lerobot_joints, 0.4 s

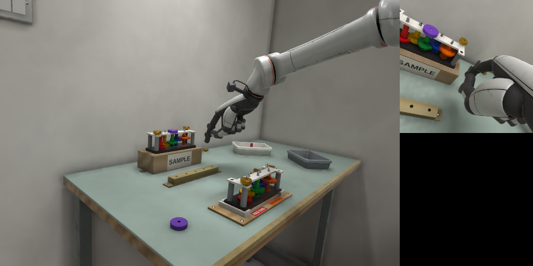R joints -23 20 85 -14 41 -5, 707 294 888, 4 2 -100, 94 34 5, 0, tips 47 110 134, 41 156 172, 8 57 91, -14 53 84, -31 53 77. Torso joints 302. Base. Camera -83 515 1065, 97 -16 -17, -15 -99 7
{"j1.pos": -23.2, "j2.pos": 19.6, "j3.pos": 85.4, "j4.pos": -13.7, "j5.pos": 40.9, "j6.pos": -5.1, "grip.pos": 0, "thumb_x.pos": 46.9, "thumb_y.pos": 110.5, "thumb_z.pos": 133.5, "index_x.pos": 41.0, "index_y.pos": 156.1, "index_z.pos": 172.4, "middle_x.pos": 8.0, "middle_y.pos": 57.5, "middle_z.pos": 90.8, "ring_x.pos": -13.7, "ring_y.pos": 53.4, "ring_z.pos": 83.5, "little_x.pos": -31.1, "little_y.pos": 53.0, "little_z.pos": 77.3, "t1.pos": 301.6, "forward.pos": 0.0, "left.pos": 0.0, "turn_left.pos": 0.0}

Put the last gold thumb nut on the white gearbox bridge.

{"j1.pos": -20.7, "j2.pos": 34.4, "j3.pos": 65.6, "j4.pos": -19.6, "j5.pos": 45.2, "j6.pos": 0.1, "grip.pos": 0, "thumb_x.pos": 46.9, "thumb_y.pos": 111.2, "thumb_z.pos": 134.3, "index_x.pos": 41.0, "index_y.pos": 156.5, "index_z.pos": 172.5, "middle_x.pos": 8.0, "middle_y.pos": 57.5, "middle_z.pos": 90.7, "ring_x.pos": -14.2, "ring_y.pos": 53.4, "ring_z.pos": 83.6, "little_x.pos": -30.6, "little_y.pos": 53.2, "little_z.pos": 77.4, "t1.pos": 301.6, "forward.pos": 0.1, "left.pos": 0.0, "turn_left.pos": 0.0}
